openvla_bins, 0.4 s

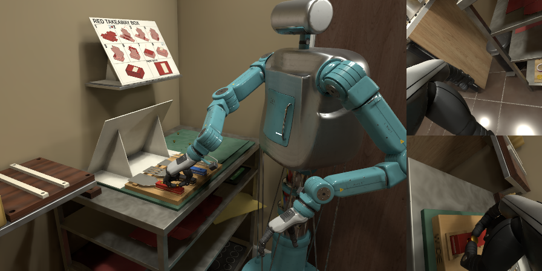R -95 185 1062, -8 84 54, -98 3 -20, 2, tips 17 33 107, 18 58 108, 7 44 67. L 235 349 922, 0 95 32, 96 -8 25, 96, tips 15 12 123, 21 -106 124, 4 -106 125. Base. Camera 1432, 0 -95 -32

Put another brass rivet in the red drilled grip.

128 129 127 128 128 128 0 128 128 128 128 128 128 128 128 128 128 128 128 128 128 128 255 128 128 128 128 128 128 128 128 128 128 128 128
